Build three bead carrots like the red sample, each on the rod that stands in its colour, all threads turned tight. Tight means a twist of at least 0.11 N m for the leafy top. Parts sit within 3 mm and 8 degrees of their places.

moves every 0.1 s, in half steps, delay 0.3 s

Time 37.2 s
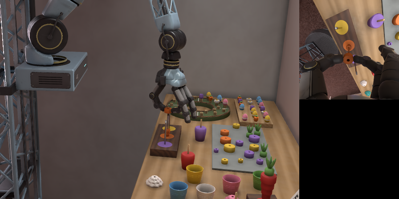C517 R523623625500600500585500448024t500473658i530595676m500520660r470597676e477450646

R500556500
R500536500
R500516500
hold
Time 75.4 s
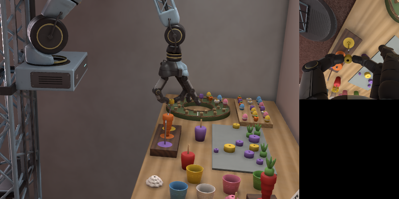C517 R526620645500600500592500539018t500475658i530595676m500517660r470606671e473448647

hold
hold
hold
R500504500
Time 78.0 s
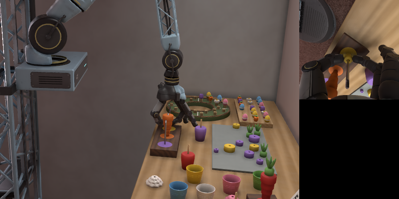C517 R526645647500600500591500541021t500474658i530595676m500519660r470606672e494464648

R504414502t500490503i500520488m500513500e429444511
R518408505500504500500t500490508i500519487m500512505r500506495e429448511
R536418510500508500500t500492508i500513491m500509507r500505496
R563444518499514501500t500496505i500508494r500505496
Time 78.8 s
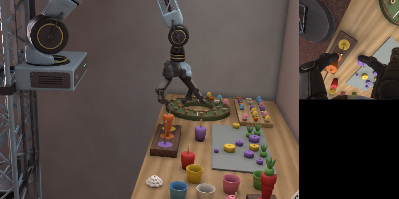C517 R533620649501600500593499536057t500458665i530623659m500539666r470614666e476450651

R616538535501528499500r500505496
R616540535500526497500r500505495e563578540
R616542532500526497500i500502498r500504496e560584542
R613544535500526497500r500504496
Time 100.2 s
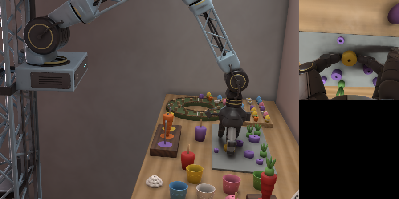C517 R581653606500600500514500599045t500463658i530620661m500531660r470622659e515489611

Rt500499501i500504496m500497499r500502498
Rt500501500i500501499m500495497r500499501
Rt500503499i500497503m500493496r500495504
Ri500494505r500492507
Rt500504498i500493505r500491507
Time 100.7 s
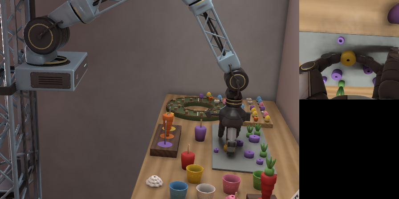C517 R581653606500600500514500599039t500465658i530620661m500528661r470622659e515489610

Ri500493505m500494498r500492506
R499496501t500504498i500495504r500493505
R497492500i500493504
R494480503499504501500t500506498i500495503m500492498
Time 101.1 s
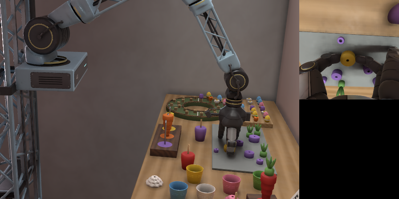C517 R581653606500600500514500599038t500465658i530614666m500526659r470615665e515489611

R488464508499508501500
R477444519500516500500
R459430529500524500500i500506496m500491497r500498501
R439428543500534500500
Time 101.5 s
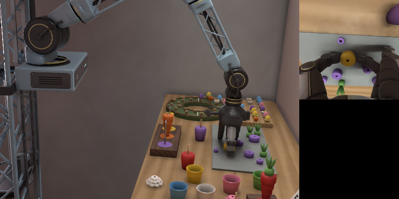C517 R580651606500600500515500599038t500465658i530605672m500526659r470608670e514487611

R425432555499540501500
R414442563500544503500r500497502
R408450565500548503500
R404458566501548501500e437438571
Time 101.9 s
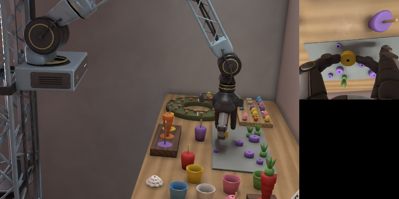C517 R573638611501600500531500595037t500466658i530602674m500526660r470606671e506475617

R405460571500548500500e436444572
R402464571500548503500r500501499e433448566
R403468569500548503500
R409474564500544503500
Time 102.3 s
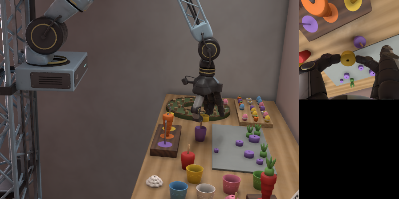C517 R555628625501600500560499580037t500466658i530603673m500526660r470604673e493460630

R418480559500538503500r500498501
R434488547500530503500
R455492533500522500500r500496502
R477496519500512500500
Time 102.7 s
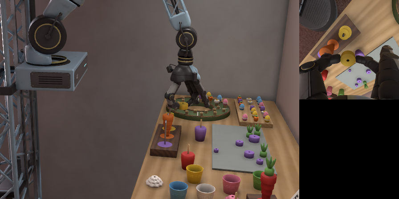C517 R536621639501600500583499556037t500466658i530603673m500526660r470604672e479451643

R488498508
R497500503500500503500r500497501
hold
hold
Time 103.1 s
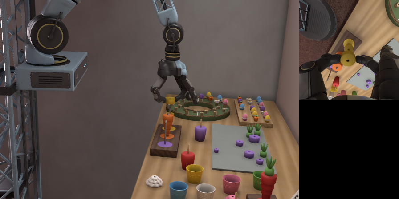C517 R525619646501600500591499541037t500466658i530603673m500526660r470601674e472447648

Rr500497501
hold
hold
R501504499
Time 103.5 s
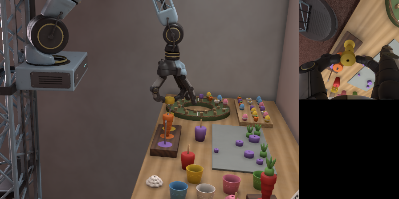C517 R525619647500600500591500541037t500466658i530603673m500526660r470598675e472447649

R504508499
R506516500
R506522500
R503532500
R501538499
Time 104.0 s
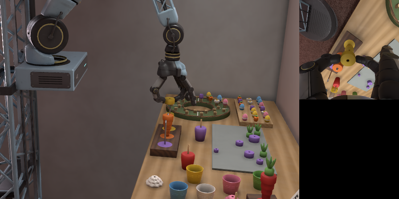C517 R525620647500600500591500541037t500466658i530603673m500526660r470595676e473448649

R500538500501500499500
R500530500
R499516499
hold
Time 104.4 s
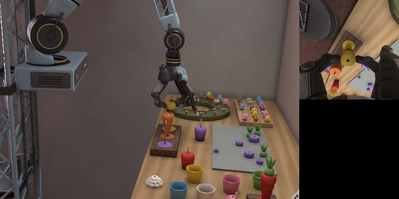C517 R526626647500600500591500541037t500466658i530603673m500526660r470595676e478452649

hold
hold
R500500500
Rt500504499i500504498m500494498
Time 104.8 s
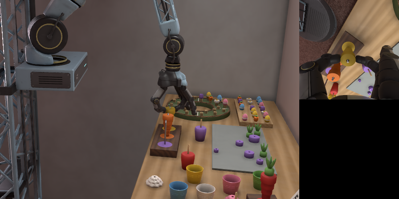C517 R526630647500600500591500541037t500466658i530603673m500526660r470595676e482454648

Rt500501500i500501499m500498500
R500500500t500499500i500499500m500501500
R500502500i500499501
Ri500496502
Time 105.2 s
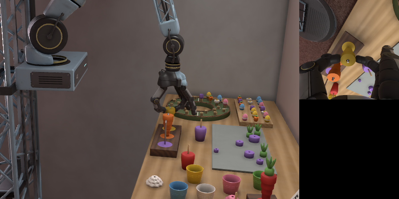C517 R526630647500600500591500541037t500466658i530605672m500526660r470595676e482454648

R500498500t500499500m500501500
R501492499t500497500i500501500m500504499r500504498
R501478499t500493506i500509495m500509502r500512494
R503464494500498500500t500494506i500516489r500517491
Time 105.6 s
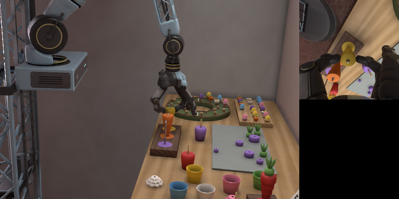C517 R526631647500600500591500541040t500464658i530602674m500528660r470595676e482454648

R512454486500494500500t500498503i500515489m500505502r500516490
R524452473500488500500t500502499i500509493r500516489
R543466455499480501500i500508494r500513490
R556486440499472501500t500502498
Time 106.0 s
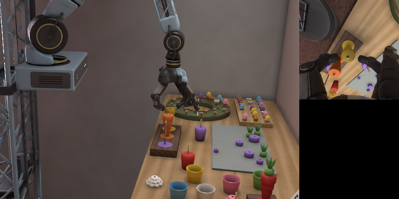C517 R527625646500600500591499542054t500458663i530610669m500536662r470609669e479452648

R570512428500466500500i500505496r500504497e547524454
R574530421500462500500i500505496r500503497
R577542419500460500500i500505495
R577546419500460500500i500505495
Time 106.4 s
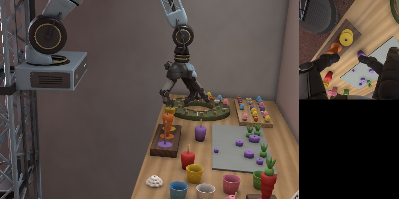C517 R534620638500600500585500553052t500461661i530617664m500536662r470622660e478449642

R576550420501460499500i500505496
R574550421500462497500i500503497
R568550427500464497500i500505496
R561546436500468497500i500502498
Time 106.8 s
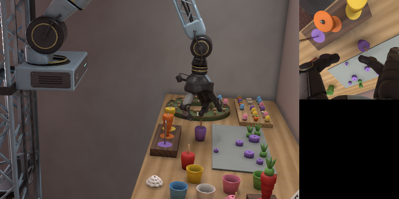C517 R549627622499600500567501574052t500461660i530620661m500536662r470625657e491458630

R546538453500474497500
R533528465500482497500
R519516482499490499500
R509508492
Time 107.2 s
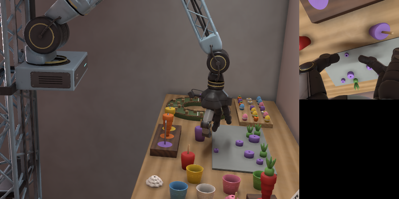C517 R564638605499600500543500590052t500461660i530624657m500536662r470625657e502470616

hold
hold
hold
hold
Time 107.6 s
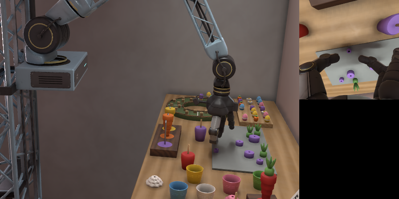C517 R568641602500600500537500593052t500461660i530624657m500536662r470625657e506475612

hold
R500510500t500504498m500496498
R499522499t500506498m500495498
R499532499t500505498m500495498
R499534499m500497499
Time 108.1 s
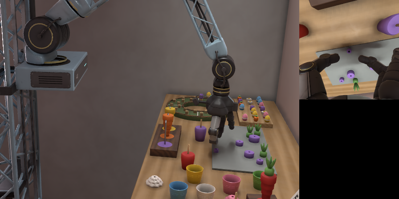C517 R568641602500600500537500593052t500461660i530624657m500536662r470625657e506475612

R499534501m500495499
R499534501t500501500m500495500
R500528500t500504500m500495500
R499522499t500506500m500495500
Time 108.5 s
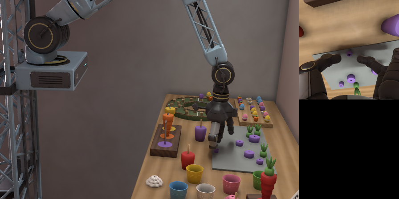C517 R568648602500600500537500593041t500466658i530624657m500531660r470625657e508479611

R500514500m500495500
R500508500t500504500m500495500
Rt500503500m500495500
Rt500503500m500495500
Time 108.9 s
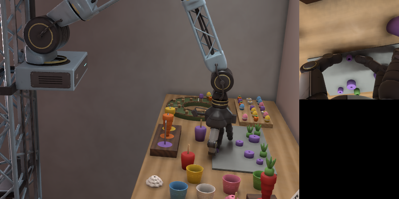C517 R567653602500600500537500593031t500470658i530624657m500525660r470625657e511483611

Rt500504500m500495500
Rt500504500m500495500
Rt500505499m500495500
Rt500505499m500495500
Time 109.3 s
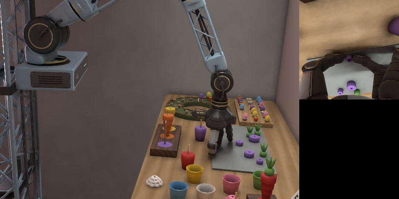C517 R567654602500600500537500593022t500473658i530624657m500519660r470625657e512484611

Rt500501500m500499500
Rt500501499i500499501m500498498r500499501
Rt500502498i500494505m500495497r500493506
R500498500t500504498i500493506m500492496
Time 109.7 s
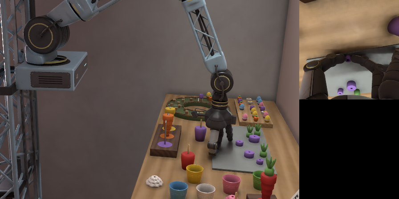C517 R567654602500600500537500593014t500477658i530624657m500515660r470625657e512484611

R500492500t500504498i500492506m500493497r500492506
R497478500500504500500t500505498i500492506m500492497r500492506
R492464500500508500500i500492506r500492506e480470508
R476444500500516500500i500492505r500492505e467452514
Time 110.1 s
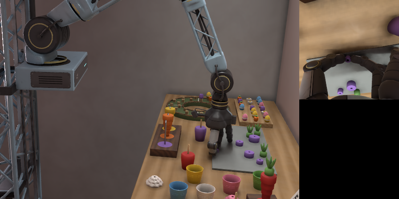C517 R567654602500600500537500593013t500477658i530620661m500514659r470620661e512484611

R460432501501526501500i500492505r500492505e455438519
R443424503501538501500i500492505r500492505
R428426501500546500500i500492505r500492505
R414432503500552500500i500492505r500492505
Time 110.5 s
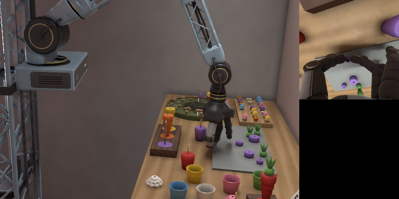C517 R564645602500600500545500589012t500478658i530609669m500513660r470609668e508478612

R402438503500554503500i500493503r500493504
R399448503500556503500
R399454503500554503500
R402462503500550503500i500498501
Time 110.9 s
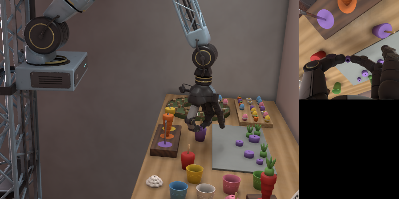C517 R549631602501600500572499570012t500478658i530600674m500513660r470600674e495463617

R411468503500544503500
R431478501500534503500
R449486501501524501500
R472494499500514500500
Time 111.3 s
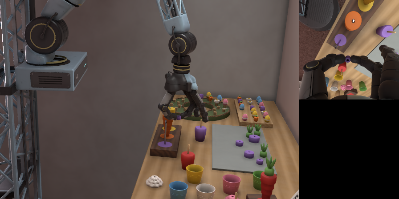C517 R529622603501600500592499539012t500478658i530596676m500513660r470597676e481450622

R487500498499508501500
hold
R500500503
hold
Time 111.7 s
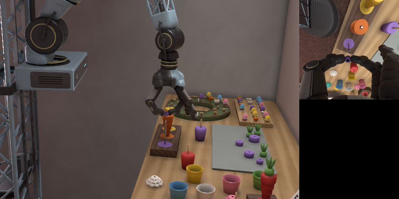C517 R520619603501600500597499524012t500478658i530595676m500513660r470597676e474445623

R500500500
hold
hold
hold
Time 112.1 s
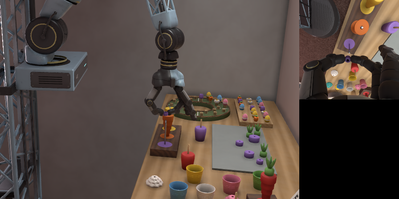C517 R519619603500600500597500523012t500478658i530595676m500513660r470597676e474445624

R500504503
R503508506
R504516507
R502524509
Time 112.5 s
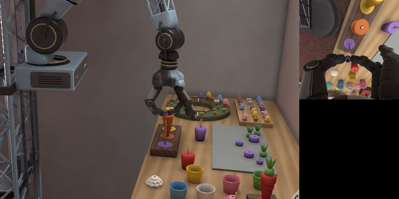C517 R520619603500600500597500523012t500478658i530595676m500513660r470597676e474446624

R500536506
R501544501
R500562500
R500576500
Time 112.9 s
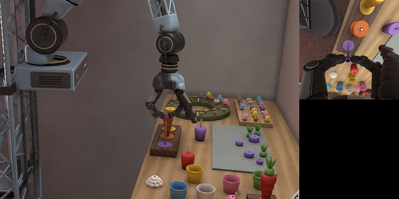C517 R520623605500600500597500523012t500478658i530595676m500513660r470597676e477447624

R500584500
R500582500501500499500
R500564500
R500542500
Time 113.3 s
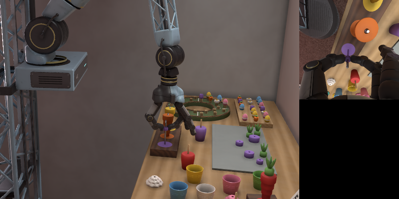C517 R520634605500600500597501523012t500478658i530595676m500513660r470597676e487455620

R500518500
hold
hold
hold
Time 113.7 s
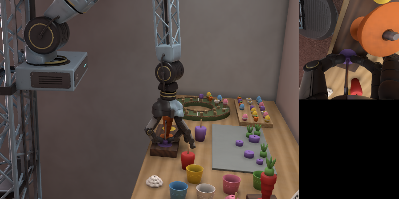C517 R520648605500600500597500523012t500478658i530595676m500513660r470597676e498465614

Rt500504498m500494497
R500502500t500501499m500498499
Rt500499500m500501500
hold
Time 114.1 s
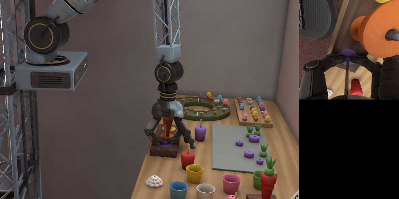C517 R520649605500600500597500523012t500478658i530595676m500513660r470597676e498466613

R500498500t500499500m500501500
R500492500t500499500m500501500
R500478500t500496500m500503500
R500458500t500493500i500510495m500509500r500509495
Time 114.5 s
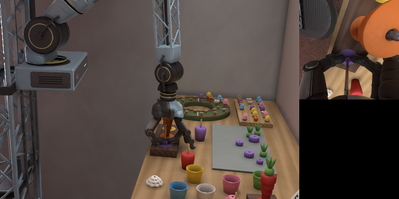C517 R520649605500600500597500523014t500477658i530595676m500515660r470597676e498466613

R500432500t500490501i500519490m500512500r500516490e449448539
R503410497t500490500i500523486m500513500r500516490e433436548
R514400498t500490504i500515490m500512500r500516489e426436549
R527404491t500492505i500511491m500510502r500513490
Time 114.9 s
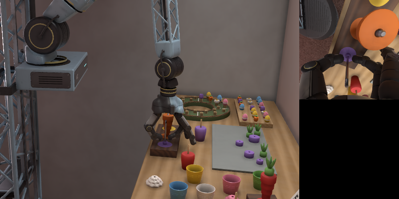C517 R520644605500600500597500523021t500474658i530597675m500518660r470599675e495463615

R552424485t500496503i500505496r500510492
R573448479t500499500i500505496
R595480473i500503497
R609502468t500501499
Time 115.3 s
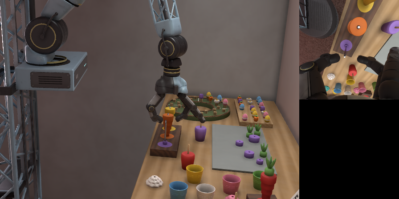C517 R524623604501600500597499523049t500461661i530620661m500534661r470620661e481450623

R616518467500502500500i500503497r500501499
R618528466i500505496
R616534467
R616536467i500503497
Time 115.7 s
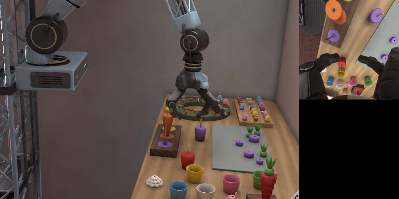C517 R544619598500600500597500523051t500462661i530621660m500536662r470624658e484452625

R615538468500502497500e570576490
R613540467
R613542467
R612542465
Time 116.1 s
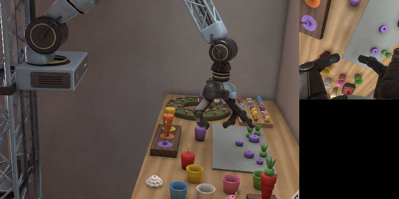C517 R567626591499600500597501522051t500462660i530625657m500536662r470625657e499466622

R605542469500502497500
R593540474
R572534481
R549526485
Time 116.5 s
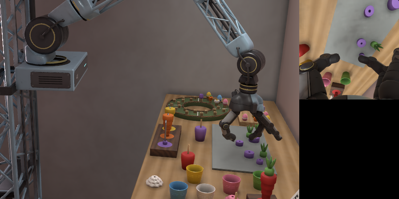C517 R590634584499600500598501522051t500462660i530625657m500536662r470625657e512483618

R529514493
R514506498
hold
hold
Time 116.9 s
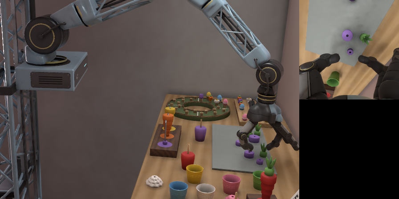C517 R603641580499600500598500521051t500462660i530625657m500536662r470625657e520498615

hold
hold
hold
R499514499t500504498m500496498
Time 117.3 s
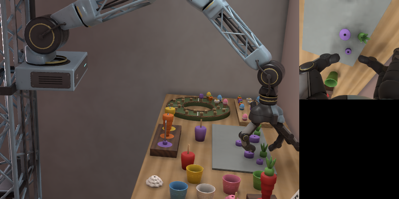C517 R604641580500600500598500521051t500462660i530625657m500536662r470625657e521499614

R496528498t500505498m500495498
R496542498
R496544498m500496500
R496542498m500495500
R499534499m500495500
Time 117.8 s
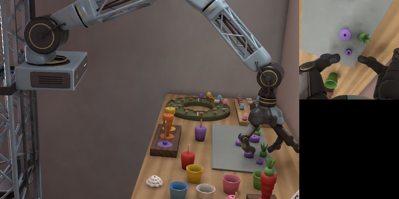C517 R604643580500600500598500521048t500463659i530625657m500534661r470625657e521501614

R501520499t500504500m500495500
R500512500t500506500m500495500
Rm500495500
Rt500504500m500495500
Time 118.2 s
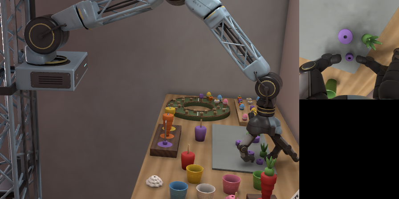C517 R603652580500600500598500521038t500467658i530625657m500528660r470625657e523506613

Rt500504500m500495500
Rm500495500
Rt500504500m500495500
Rt500504500m500495500
